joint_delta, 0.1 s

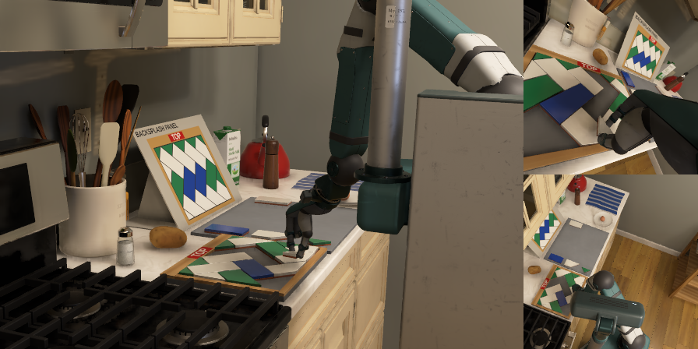R joints -58 49 125 -31 9, 291 414 61, -8 6 -100, 63 78 0, 7, tips 15 31 124, 16 61 126, 6 45 63. Torso joints 852. Base. Camera -1165 -19 540, 92 33 -20, 34 -94 3

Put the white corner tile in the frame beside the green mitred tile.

R425504522474496493t501509497i502489497m500500500 B500500500
